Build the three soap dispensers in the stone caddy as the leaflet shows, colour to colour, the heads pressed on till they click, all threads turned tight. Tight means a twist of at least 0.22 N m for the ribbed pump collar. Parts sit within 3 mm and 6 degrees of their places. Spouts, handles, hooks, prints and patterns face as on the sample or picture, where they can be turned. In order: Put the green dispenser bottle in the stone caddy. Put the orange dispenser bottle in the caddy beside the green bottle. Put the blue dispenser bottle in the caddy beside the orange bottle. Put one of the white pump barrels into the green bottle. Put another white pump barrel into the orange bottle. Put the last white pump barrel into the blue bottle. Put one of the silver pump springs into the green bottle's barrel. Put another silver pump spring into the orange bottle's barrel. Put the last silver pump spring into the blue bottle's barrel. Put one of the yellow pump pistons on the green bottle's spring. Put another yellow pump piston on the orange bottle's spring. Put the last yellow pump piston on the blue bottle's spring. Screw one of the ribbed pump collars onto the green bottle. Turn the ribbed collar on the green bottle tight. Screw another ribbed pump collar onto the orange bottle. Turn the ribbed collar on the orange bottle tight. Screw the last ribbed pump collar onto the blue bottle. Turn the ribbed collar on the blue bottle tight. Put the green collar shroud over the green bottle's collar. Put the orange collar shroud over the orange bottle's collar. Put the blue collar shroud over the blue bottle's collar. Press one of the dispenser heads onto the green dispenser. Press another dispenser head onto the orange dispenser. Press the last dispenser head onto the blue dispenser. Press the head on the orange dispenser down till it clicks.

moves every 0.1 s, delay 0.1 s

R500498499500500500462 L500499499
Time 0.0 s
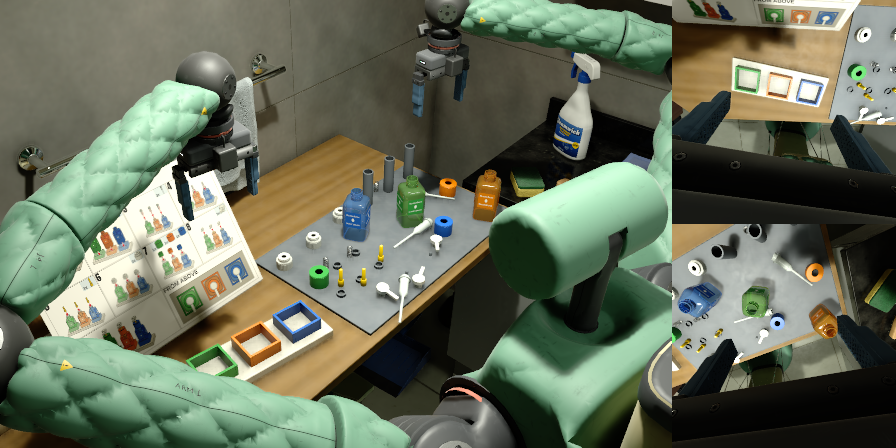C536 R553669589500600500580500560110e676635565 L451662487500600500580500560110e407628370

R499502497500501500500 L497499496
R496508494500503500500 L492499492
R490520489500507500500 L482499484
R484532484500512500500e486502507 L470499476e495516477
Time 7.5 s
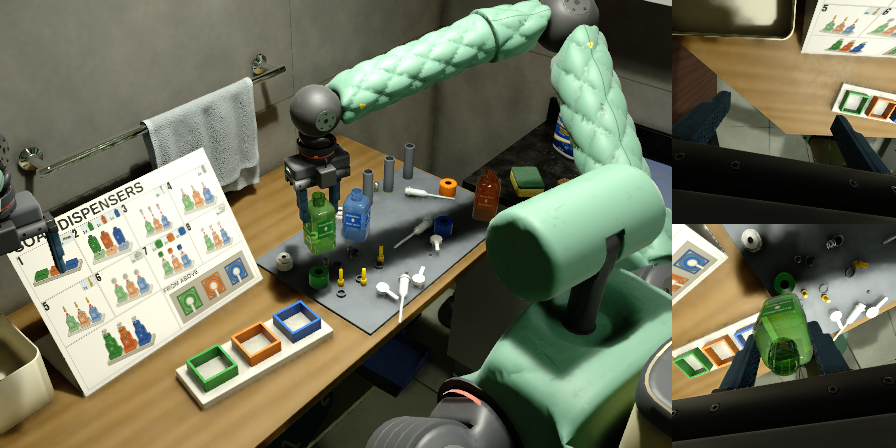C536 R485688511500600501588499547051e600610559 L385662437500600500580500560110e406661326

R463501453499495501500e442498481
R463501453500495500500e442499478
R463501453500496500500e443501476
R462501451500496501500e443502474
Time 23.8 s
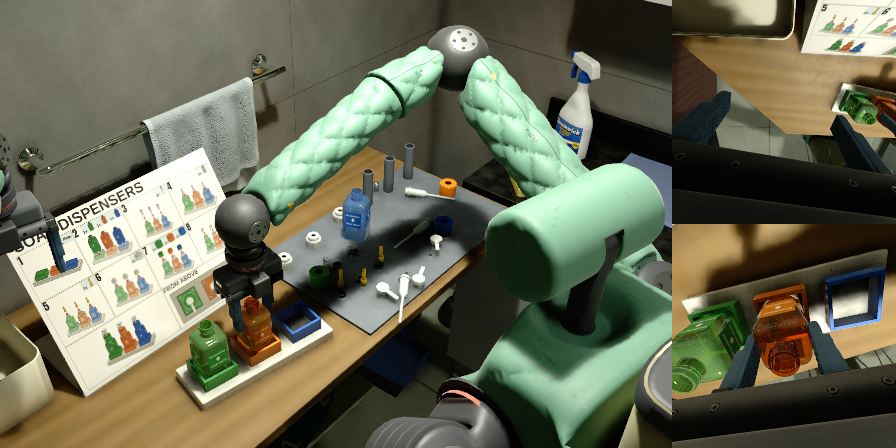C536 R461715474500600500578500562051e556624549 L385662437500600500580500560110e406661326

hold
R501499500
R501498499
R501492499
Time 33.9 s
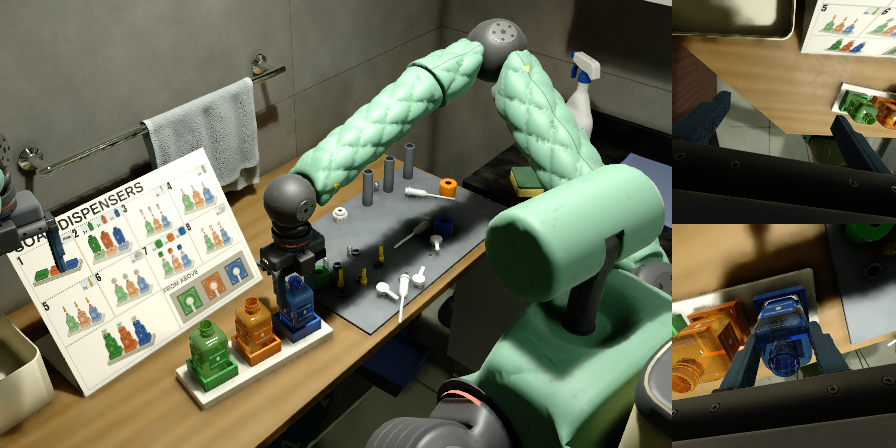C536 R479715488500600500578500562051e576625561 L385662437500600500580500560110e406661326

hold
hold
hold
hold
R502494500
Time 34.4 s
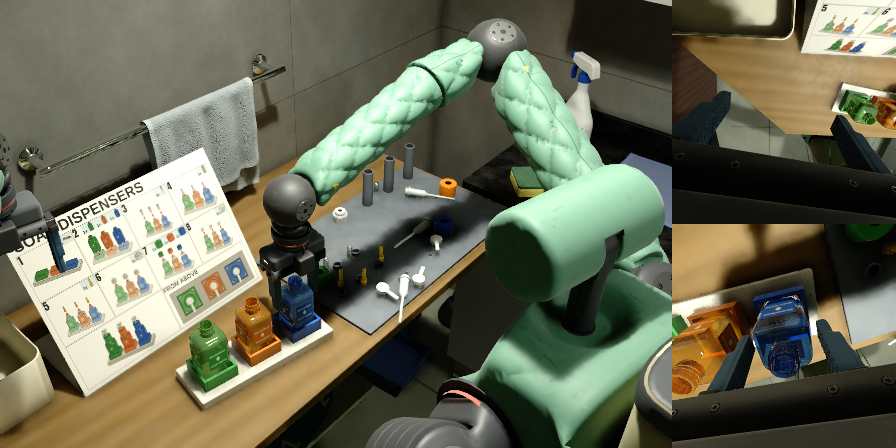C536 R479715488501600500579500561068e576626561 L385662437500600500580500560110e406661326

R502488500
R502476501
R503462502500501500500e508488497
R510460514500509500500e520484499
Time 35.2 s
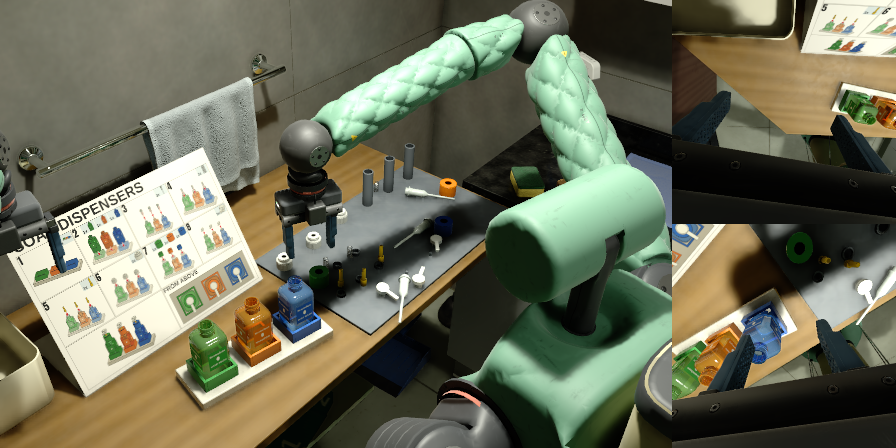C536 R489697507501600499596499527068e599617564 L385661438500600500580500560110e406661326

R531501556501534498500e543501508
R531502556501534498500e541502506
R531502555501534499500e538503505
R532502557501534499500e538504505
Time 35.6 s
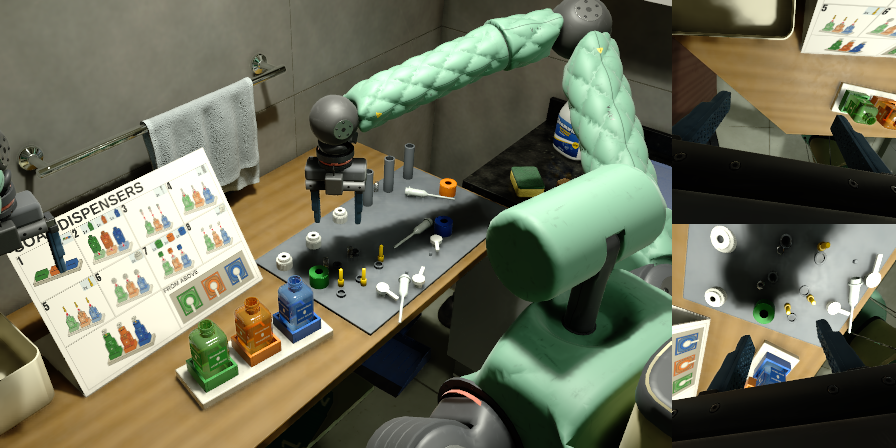C536 R502698531503600499597497476068e620617566 L385662437500600500580500561110e406661326

R532502557502534498500e534505503
R531502556502534498500e530505502
R530502554502533499500e527505501
R530502554502533499500e525504500
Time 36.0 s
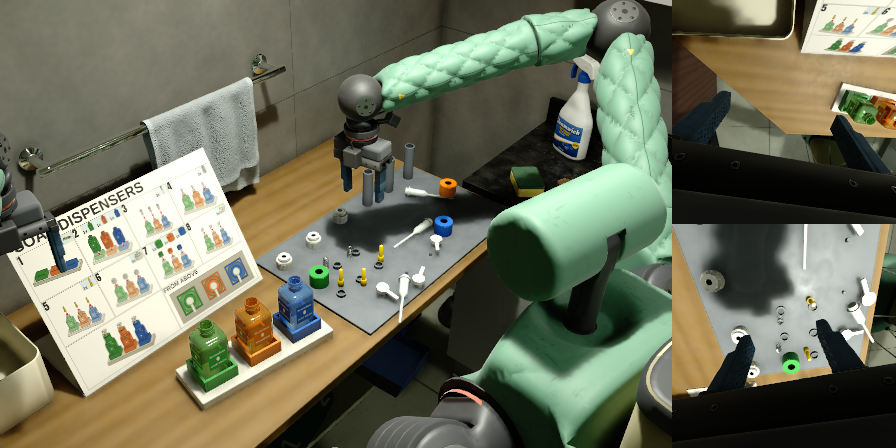C536 R515700555504600499573496432068e637619567 L385661437500600500580500560110e406661326

R531502555502534498500e524514505
R531503556502534498500e524524510
R530505556502532499500e521528512
R530507555503532498500e519528511
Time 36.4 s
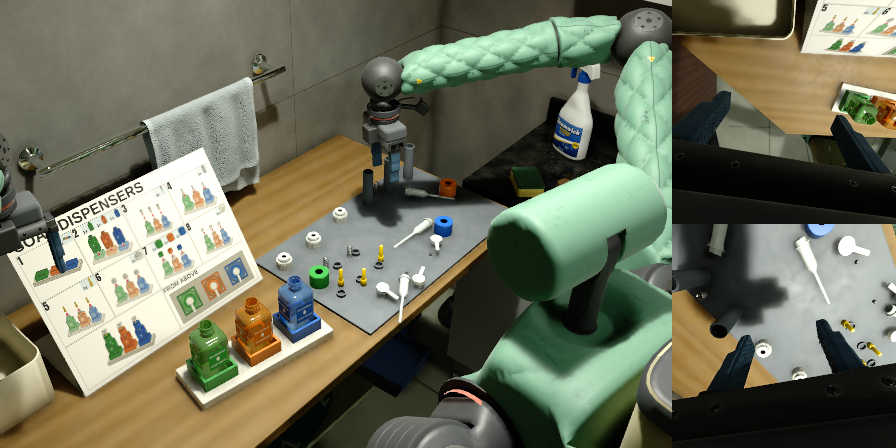C536 R528701579506600498531496405068e650627569 L385661437500600500580500561110e406661326

R531510554503533498500e517530511
R528520549503530498500e513533512
R522531539502524499500
R515539527502516499500
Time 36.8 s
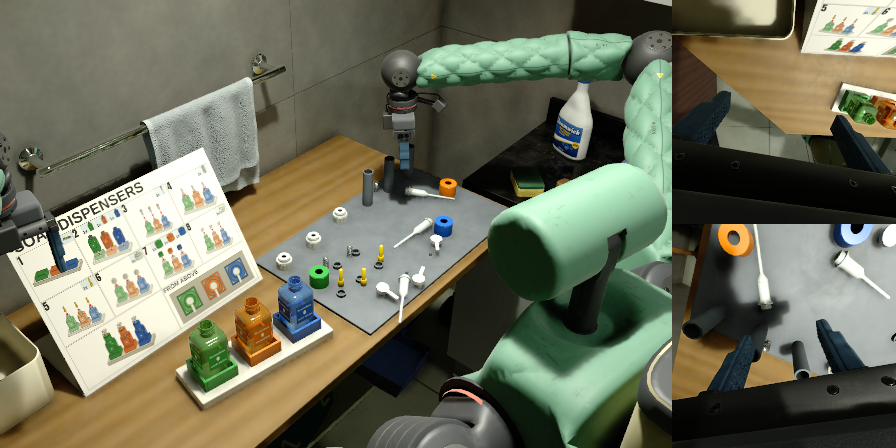C536 R540710600508600498487499401068e658639573 L385661437500600500580500561110e406662326

R507538511501507500500
R502531502
R501519499
R501510499e495509505
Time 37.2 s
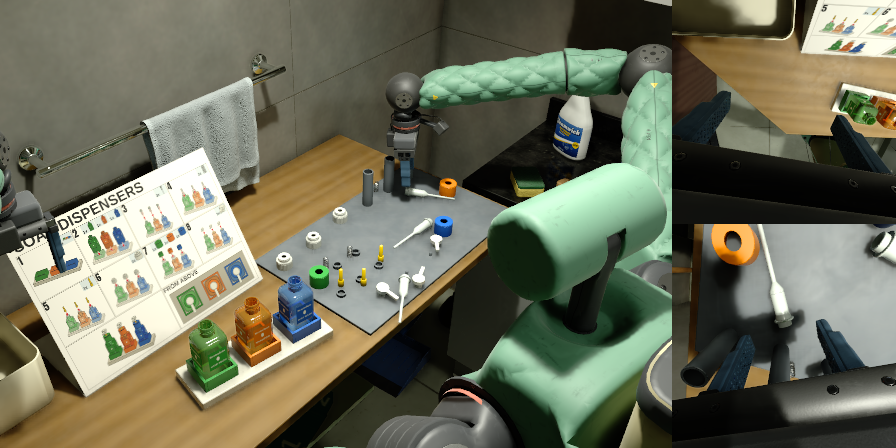C536 R541724603508600498481500402068e658645575 L385662437500600500580500560110e406662326

Re494507504
hold
hold
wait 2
R501500500500500500496
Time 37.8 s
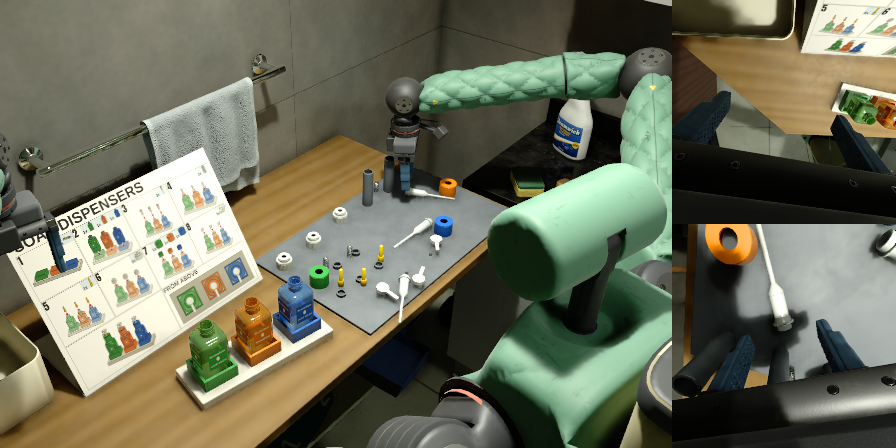C536 R541725603508600498481500402068e659647576 L385662437500600500580500560110e406662326

R501502500
R501503500
R501504500500499500496
R501505500
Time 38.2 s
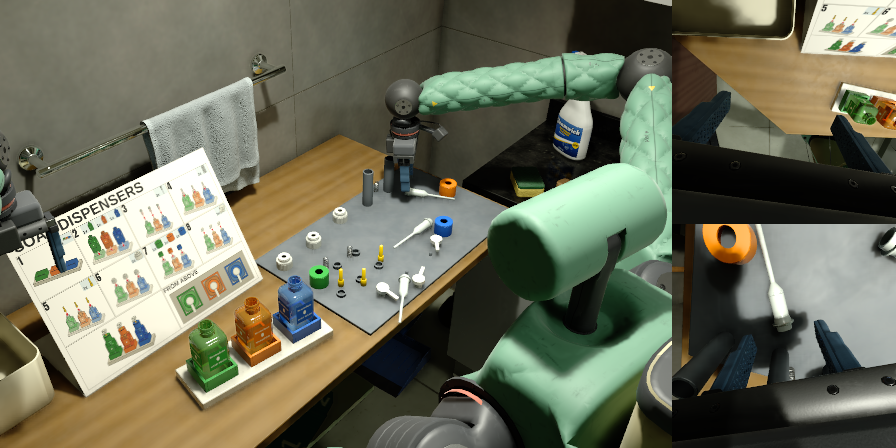C536 R541727603508600498481500402060e658647576 L385662437500600500580500560110e406662326

R500505500500499500496
R501504500
R501504500500500500496
R501505499
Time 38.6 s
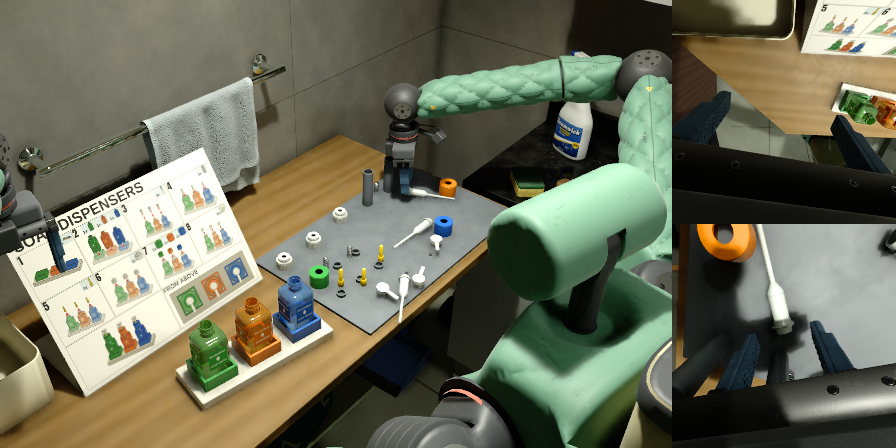C536 R541729603508600498482500402052e657648577 L385662437500600500580500560110e406662326

R501505499500500500496
R502504500
R502504500500500501496
R501505500
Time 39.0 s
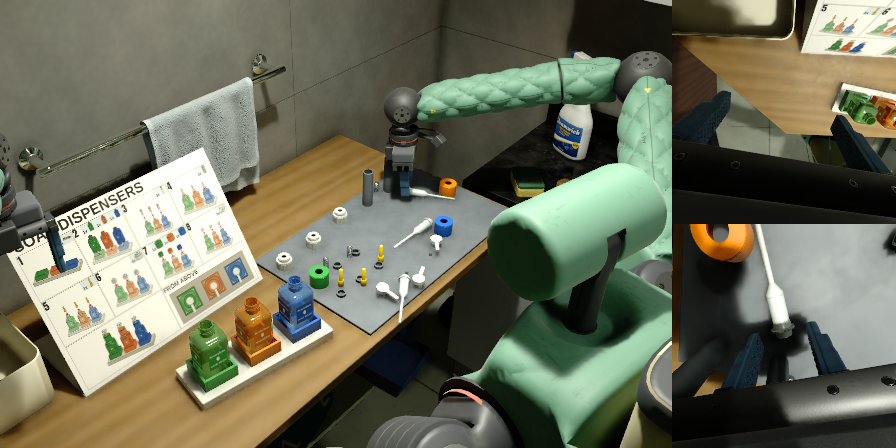C536 R541732603508600498482500402044e658649577 L385662437500600500580500560110e406662326

R501505500
R501505499
R501505499
hold
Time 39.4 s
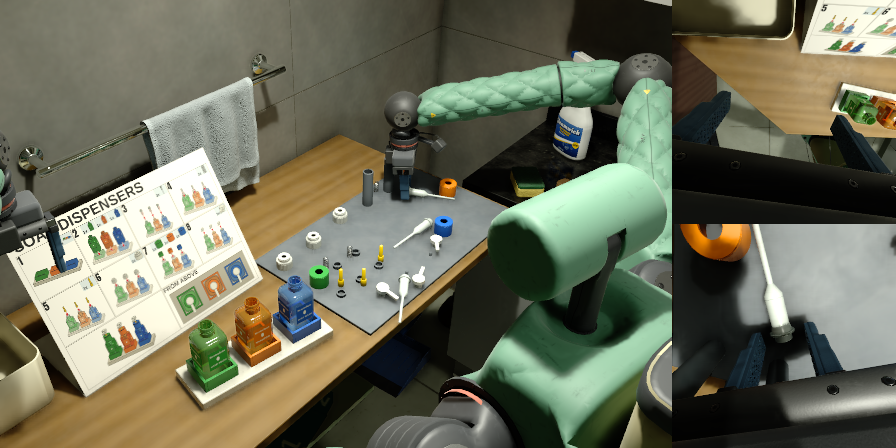C536 R541734603508600498482500402044e657650578 L385662437500600500580500560110e406662326

hold
hold
R502499500500500500495
hold
hold
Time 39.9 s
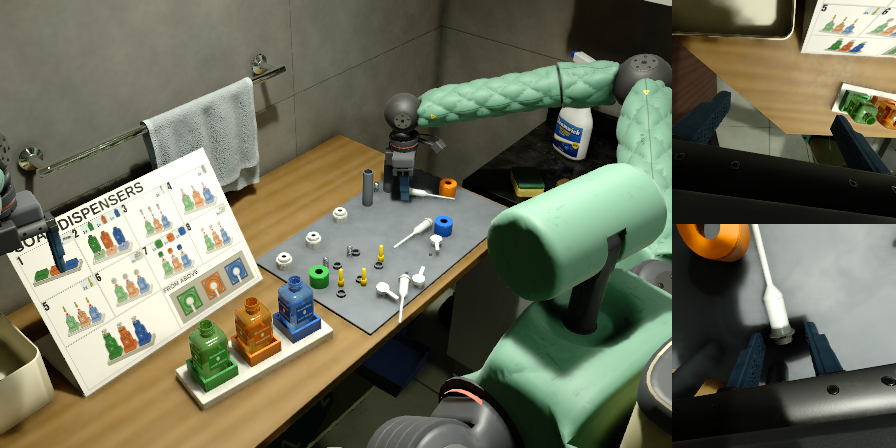C536 R541735603508600498482500402039e657651578 L385662437500600500580500560110e406662326

R501499500500500500495
hold
R501499500500500500495
hold
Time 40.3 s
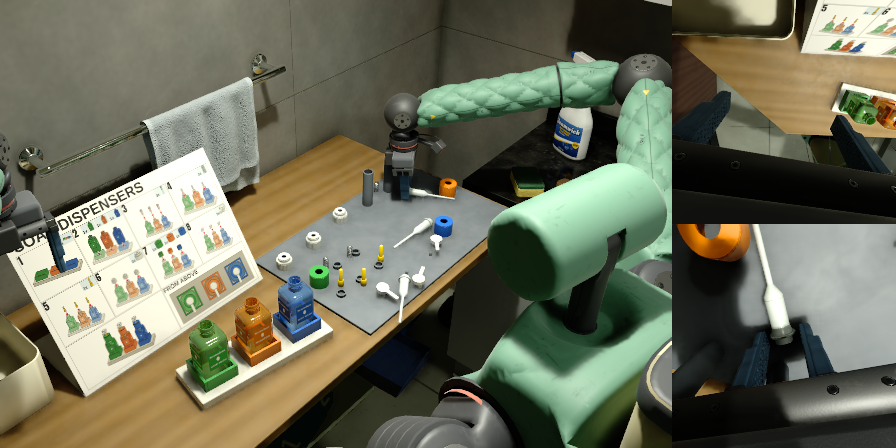C536 R541735603508600498482500402029e657651578 L385662437500600500580500560110e406662326

R501499499500500500495
hold
R501499500500500500495
hold
hold
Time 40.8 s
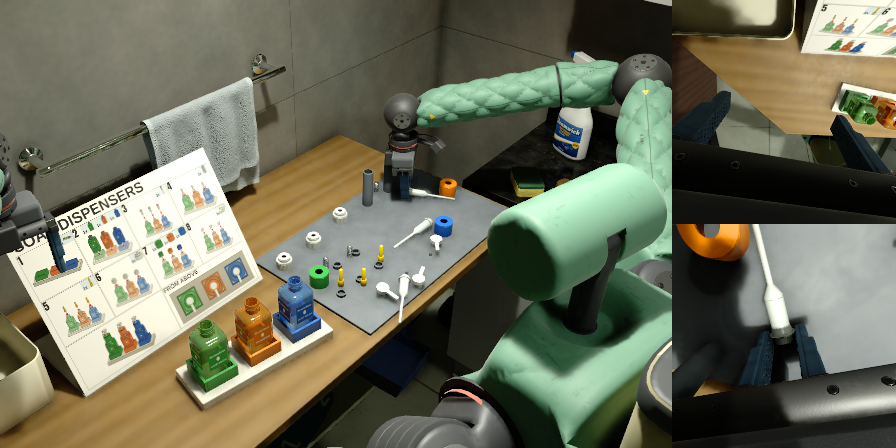C536 R541735603508600498482500402025e657650578 L385662437500600500580500560110e406662326

R502496500
R501490499
R498481495502501501500
R492470487504502503500e496486497
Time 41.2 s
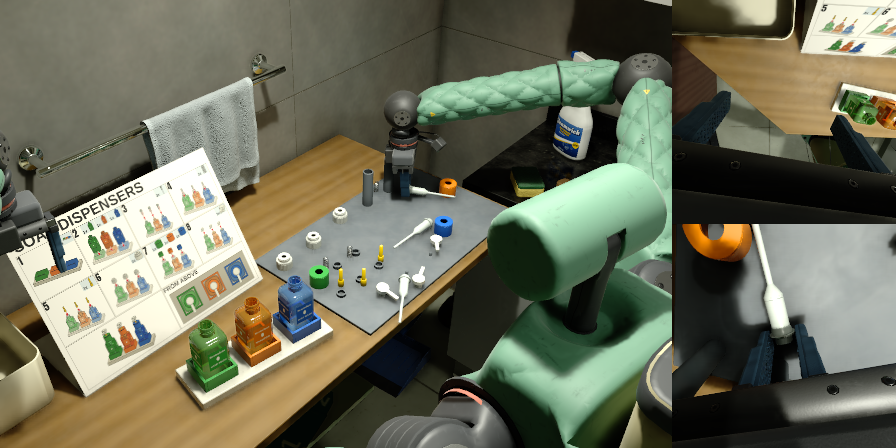C536 R540731603508600499482501402025e657649577 L385662438500600500580500560110e406662326

R484464476506503505500e494481495
R476465465508505507500e490480495
R471470457509506509500e486481496
R468473454510506510500e483479496
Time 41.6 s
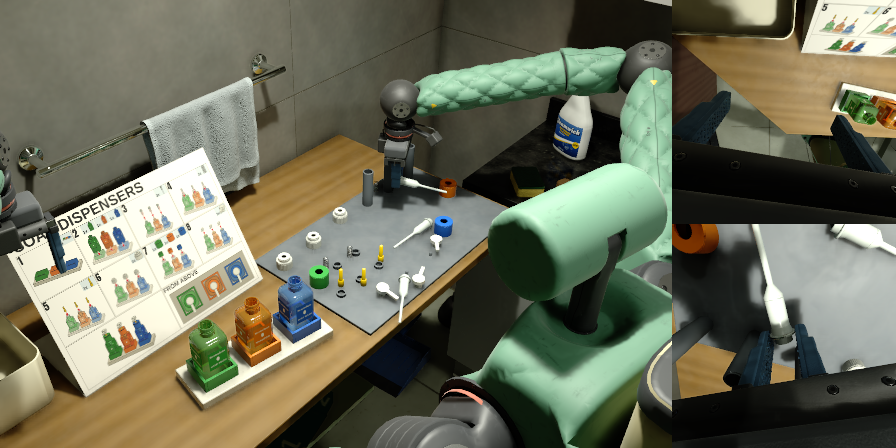C536 R530717589498599511474510404025e656640574 L385662437500600500580500561110e406662326

R468476453510506511500e478477495
R467476452510506511500
R467475452509506511500
R467476451509507512500e467475493
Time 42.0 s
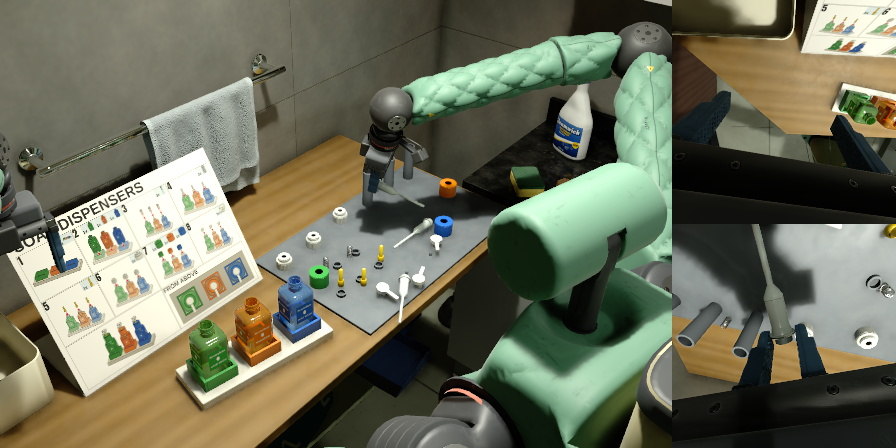C536 R515707568485595526464520409025e647629571 L385662437500600500580500560110e406661326

R468476453509506512500e464473490
R468475453509506512500e461472488
R468475453509506512500e457472487
R469476453509505512500e455472484
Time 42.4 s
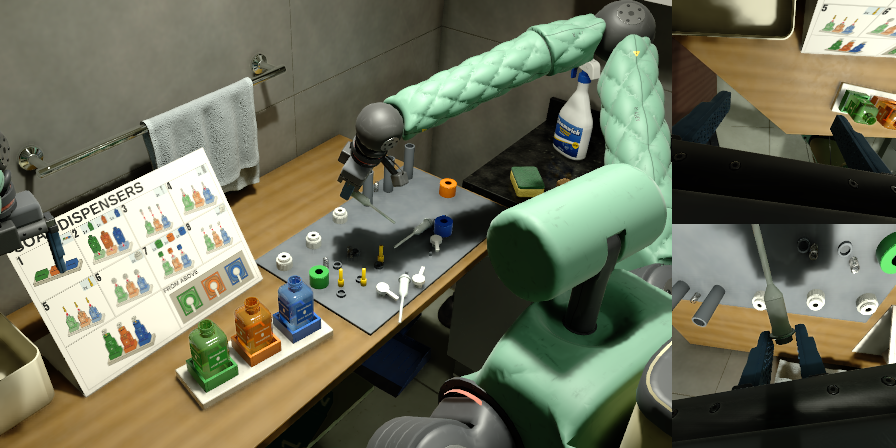C536 R501697548472587541451524416025e632616566 L385662437500600500580500560110e406661326

R468474451509505513500e452471481
R468475452508505513500e450473478
R467474451508505514500e448472474
R468475452508505514500e447474471
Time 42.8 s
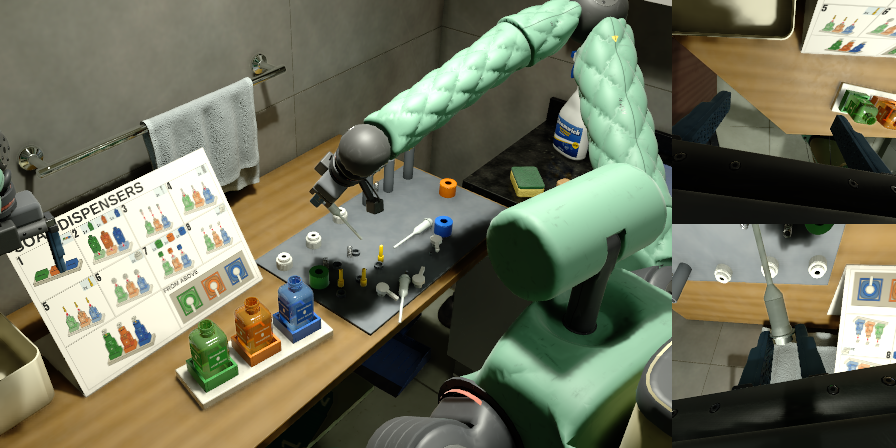C536 R486686527461574554440524423025e612603556 L385662437500600500580500560110e406661326

R468473451508504514500e447476467
R469474452507504513500e449478465
R469474451507504514500e447479461
R469473451508504514500e448481458
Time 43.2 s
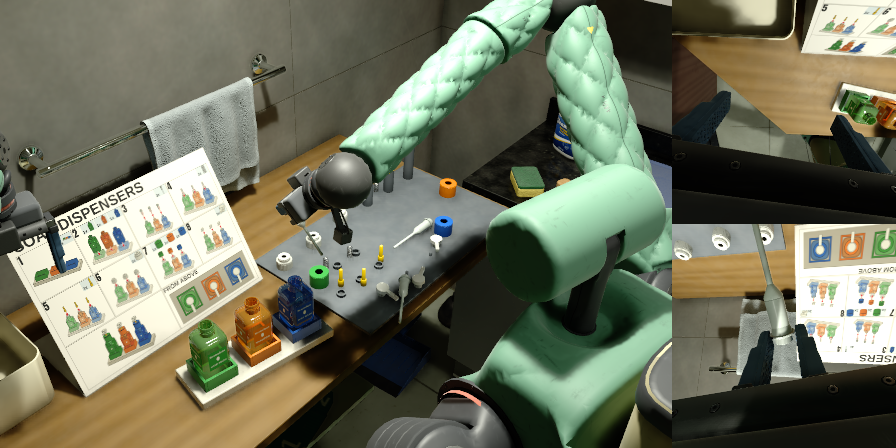C536 R472676506451559565431520430025e592592540 L385662437500600500580500560110e406661326

R469473451508503514500e450483455
R469473452507503515500e453486453
R468473450507502515500e453488450
R469476451507502515500e454492449
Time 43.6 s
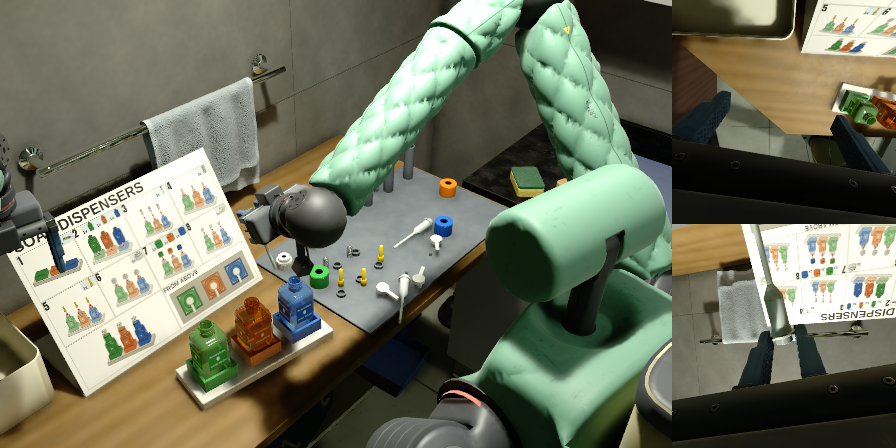C536 R457665485444540573425512435025e573584519 L385662437500600500580500560110e406661326

R469480450508502515500e452495446
R470489451507501515500e452501447
R474502457506501513500e453507452
R483516472504500509500e460512466
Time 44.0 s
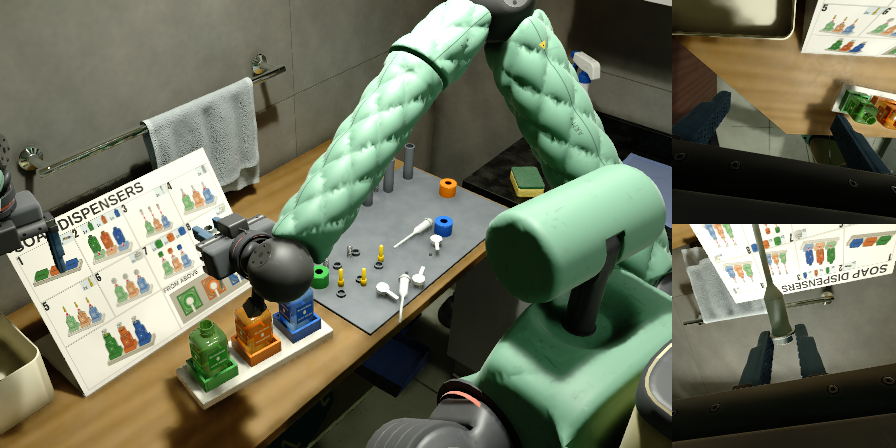C536 R444661465440520577421502438025e555583497 L385662437500600500580500560110e406661326

R493523487502500505500
R500520496
R502512499
hold
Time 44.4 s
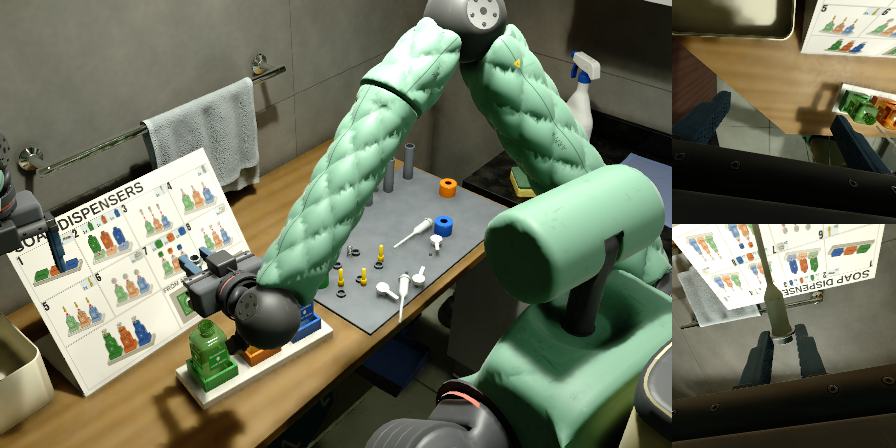C536 R442669461439516578421500438025e547586493 L385662438500600499580500560110e406660327

hold
hold
R501499500
R501502501
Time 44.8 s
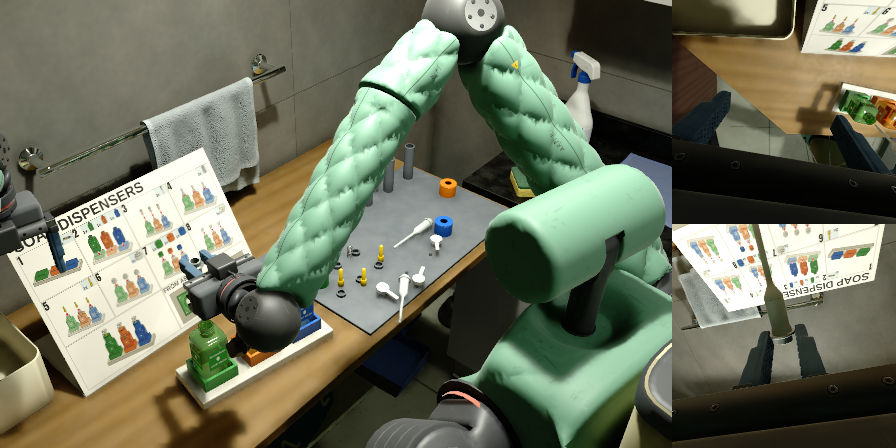C536 R441669461439516578421500438025e547586493 L385662437500600500580500561110e406661326

R502508501501500500500
R502516501
R501524500e478519504
R501528500e475524506
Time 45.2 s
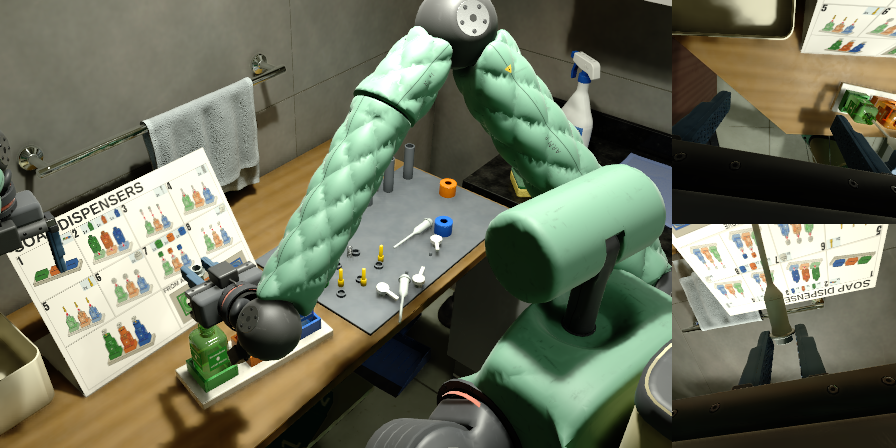C536 R441676462439515578421501438025e542590493 L385661437500600500580500560110e406661326

R501530500e473529511
R502529500e475527508
R502528500e476526506
R502524499e479525508
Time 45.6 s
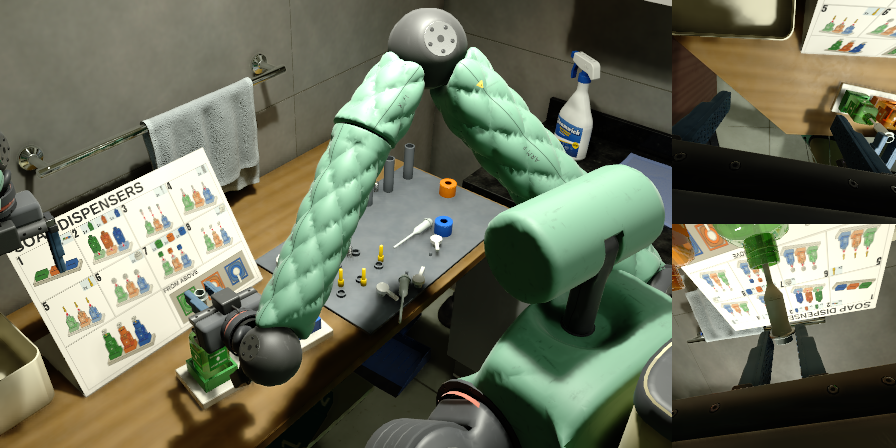C536 R441689462439515578421500438025e534600497 L385662438500600500580500560110e406661327

R502519499e482522506
R502515500e485519505
R502514500e485521508
R502514500e486521508
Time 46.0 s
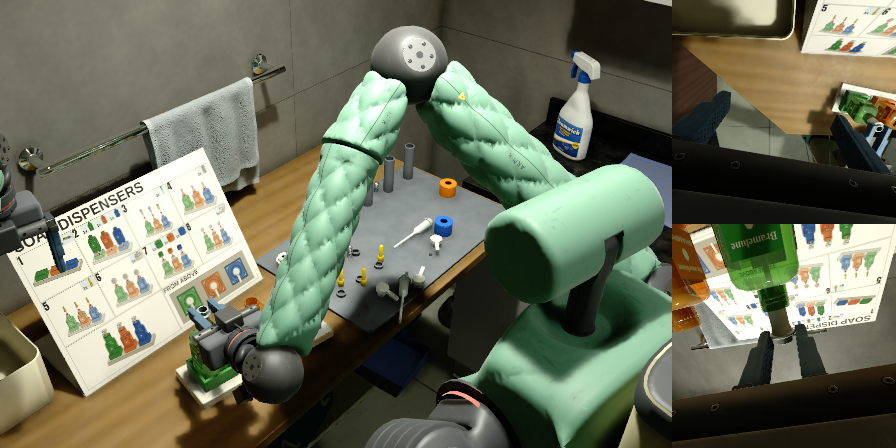C536 R442697462439516578421500438025e528607500 L385661437500600500580500560110e406661326

R501510500e488519508
R501506500e490517508
R501503500
R502500500
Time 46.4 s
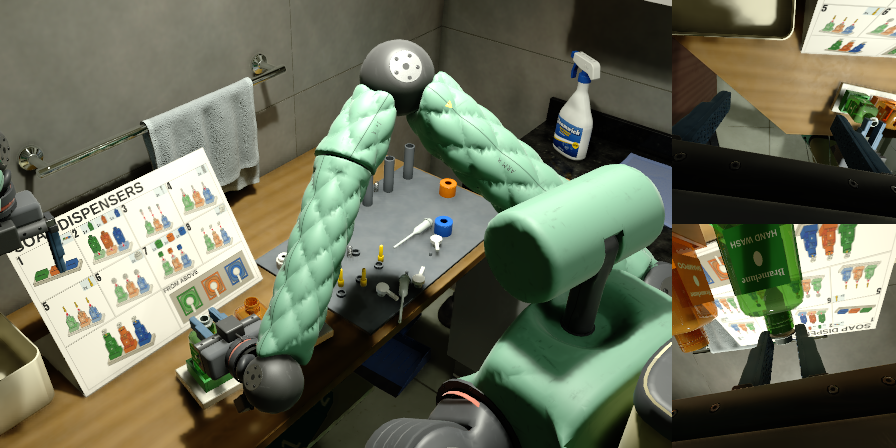C536 R441701462439515578421500438025e525613503 L385662437500600500580500560110e406661326

hold
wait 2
R501499500500500500515
hold
hold
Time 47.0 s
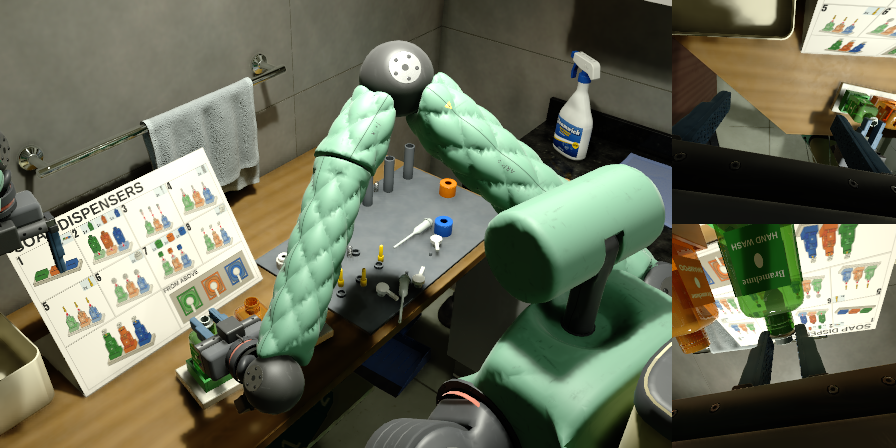C536 R441701462439515578421501438031e525613503 L385662437500600500580500560110e406661326

hold
R502494500
R502488500
R504479503500500498500
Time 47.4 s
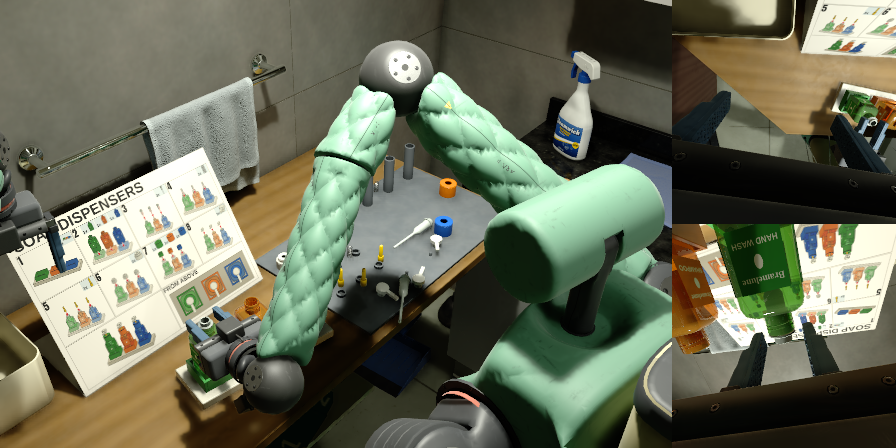C536 R441699462439515578421501438040e526612503 L385662437500600500580500560110e406661326

R509468508500499495500
R519467518499498490500
R531474532499497483500e545478536
R539488541499496477500e551483543
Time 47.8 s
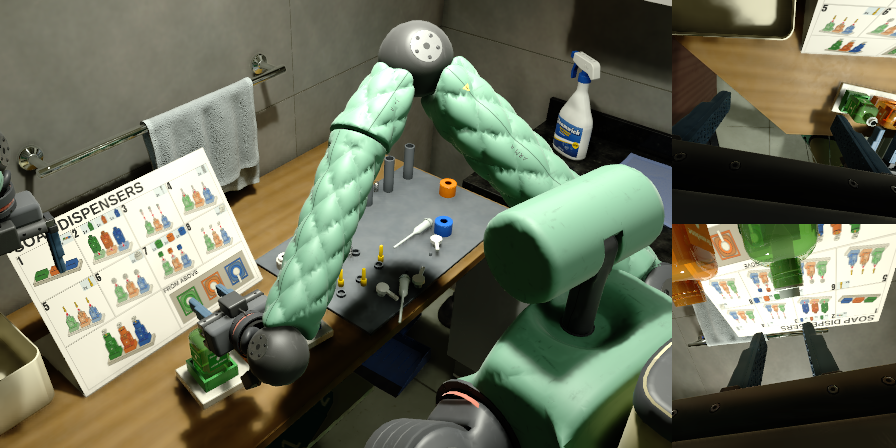C536 R447689467440523576423509437040e541602514 L385662437500600500580500560110e406661327

R542499543499494475500e551491546
R542507543498493475500e550499547
R542511543498492476500e551503546
R543513543498491476500e553507545
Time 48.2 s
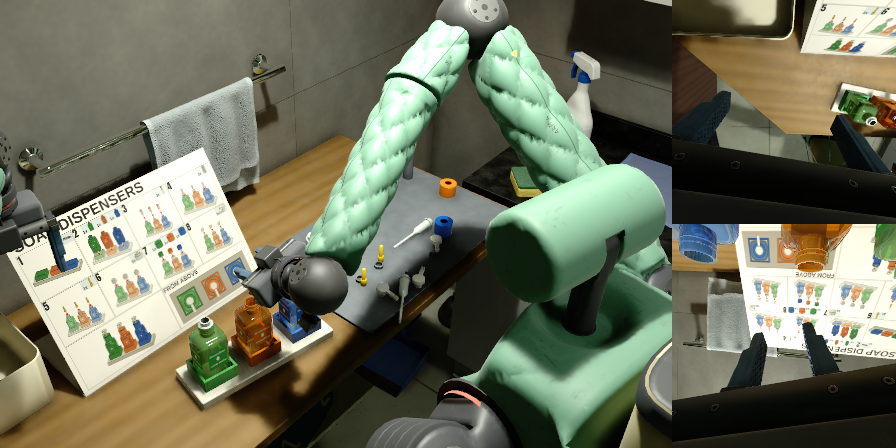C536 R464689486445546570438534429040e566599534 L385661437500600500580500560110e406661326

R543513542497490476500e555509542
R543512542496490477500e558512541
R543512542496489478500e559516538
R543512543496487478500e561519535
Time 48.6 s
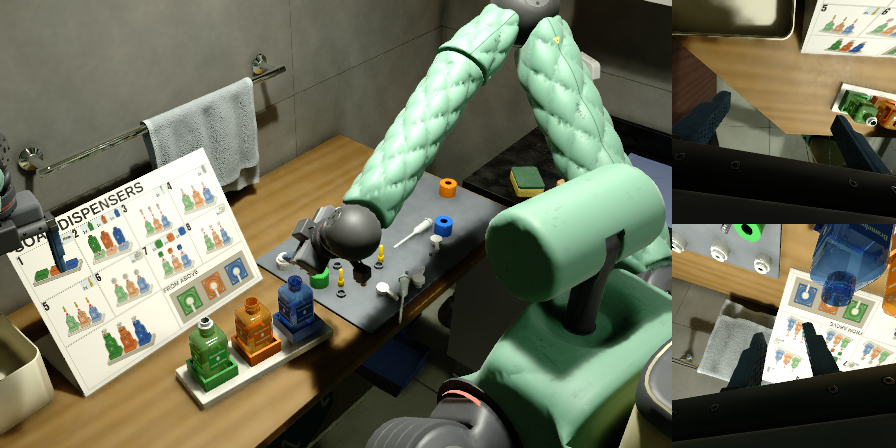C536 R483695504455566560463547420040e593603551 L385661437500600500580500560110e406661326

R544512542495486478500e562521532
R544511542495485479500e561524528
R543511541494485480500e559527525
R544512542493484480500e558530522
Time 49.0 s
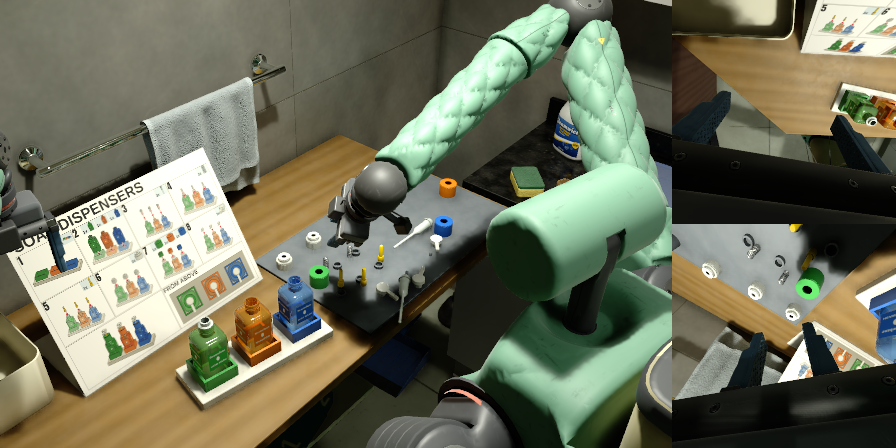C536 R501701523467583546497548412040e622613564 L385661437500600500580500560110e406661326

R543511541493484482500e554531518
R544511542493483483500e553532515
R544510542492482483500e549533512
R544511542490481483500e545533509
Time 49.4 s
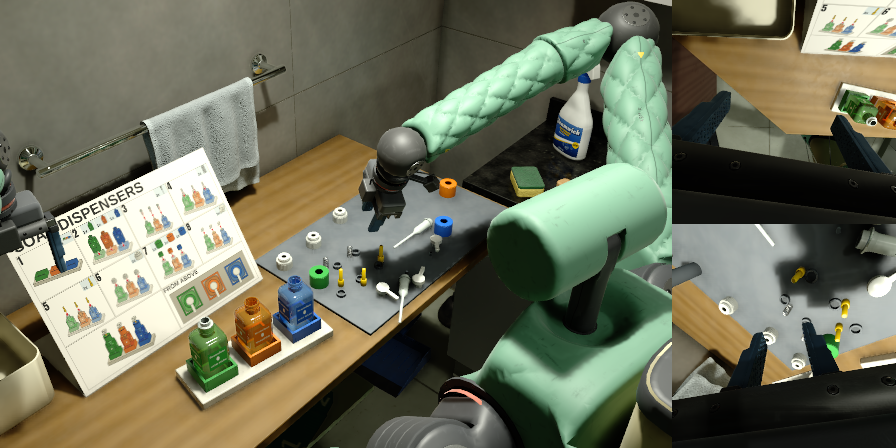C536 R519706541481594529530534411040e647626570 L385661437500600500580500561110e406661326

R544512542490481484500e539532507
R542514539490482487500e533531506
R539519537490483488500e527530506
R532525529492486490500e516526506
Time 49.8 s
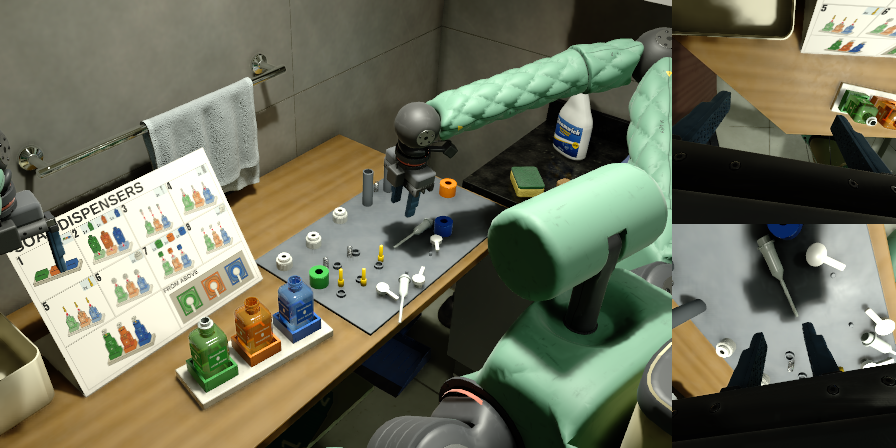C536 R538713558497599511559511420040e665640572 L385661437500600500580500561110e406661326

R520527518495492494500e505519506
R511524509497496497500e499513505
R504517503
R502510500
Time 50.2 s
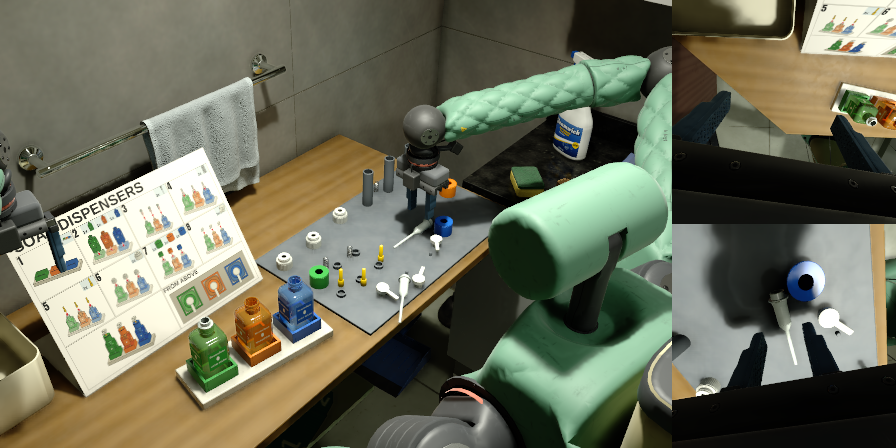C536 R545724565504600503568500426040e667646573 L385662437500600500580500561110e406662326

hold
hold
hold
hold
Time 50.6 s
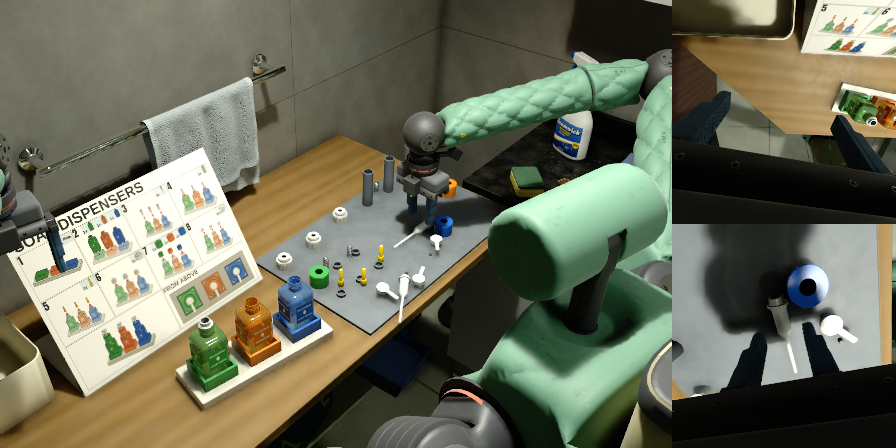C536 R545726565504600503568500426040e667646573 L385662437500600500580500560110e406662326

hold
hold
R500499500
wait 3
R501504499500499500496
R501510499
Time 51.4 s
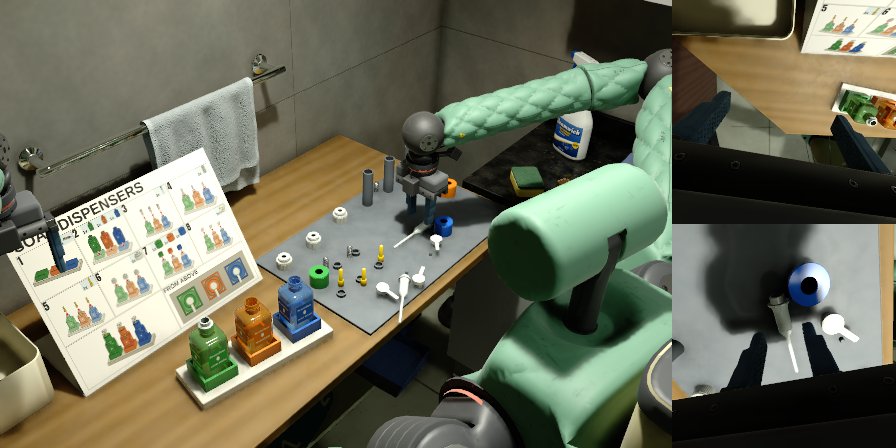C536 R545726565504600503568500427040e666646573 L385662437500600500580500560110e406662326

R501515499
R501516500
R501514500
R501510500
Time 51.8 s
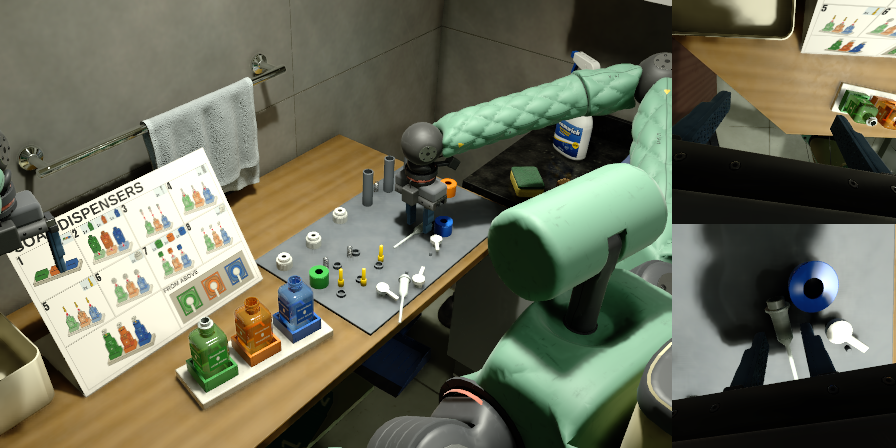C536 R545733565504600503568500427036e665649575 L385662437500600500580500560110e406662326

R501505499
hold
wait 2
R502499500500500500495
hold
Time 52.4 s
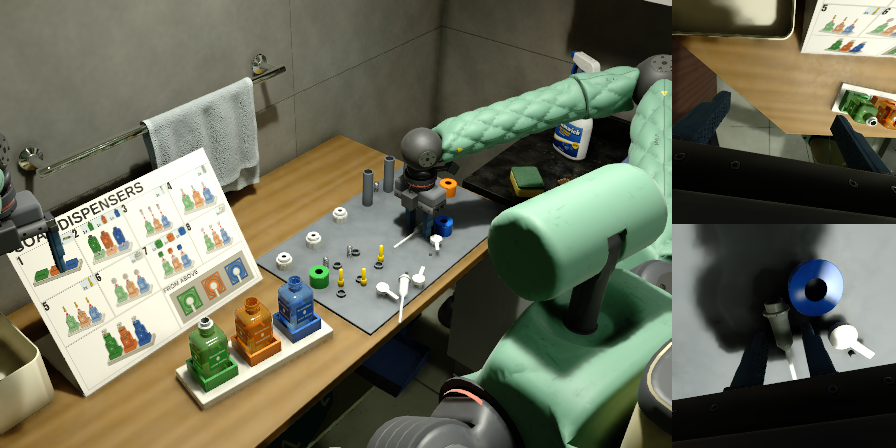C536 R545735565504600503568500427036e665650575 L385662437500600500580500560110e406662326

R501499500
R501499500500500501495
R501499500
R501499500500500500495e494497501
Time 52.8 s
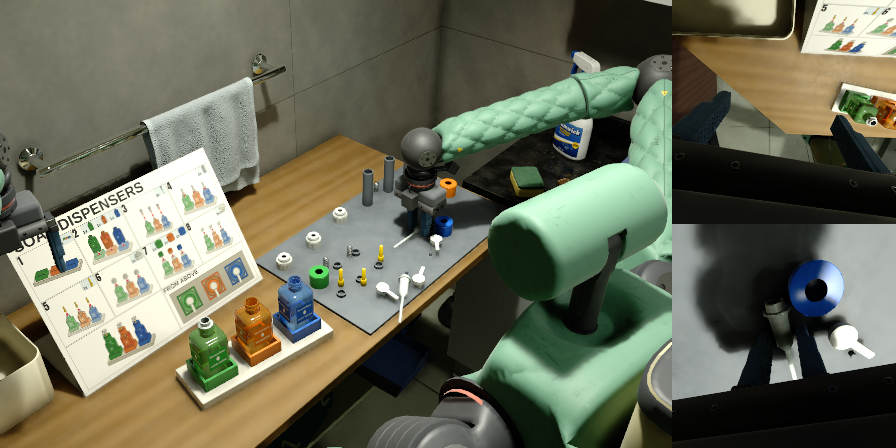C536 R545735565503600503568500427026e666650575 L385662437500600500580500560110e406662326

hold
R501499500500500500495
hold
R502499500500500500495
